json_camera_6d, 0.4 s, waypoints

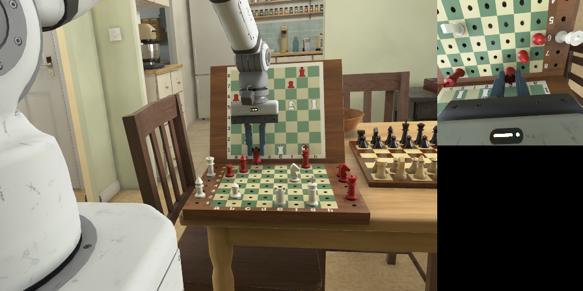R 93 12 877, 6 96 27, -98 2 18, 19. Base. Camera 1075, -7 -96 -27
{"arm": {"position": [0.093, 0.012, 0.877], "rotation": [-0.168, 0.275, -0.947, -0.984, 0.016, 0.179], "gripper": 0.019}, "base": [0.000, 0.000, 0.000]}

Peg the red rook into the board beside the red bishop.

{"arm": {"position": [0.093, 0.024, 0.880], "rotation": [-0.169, 0.273, -0.947, -0.984, 0.016, 0.180], "gripper": 0.000}, "base": [0.000, 0.000, 0.000]}
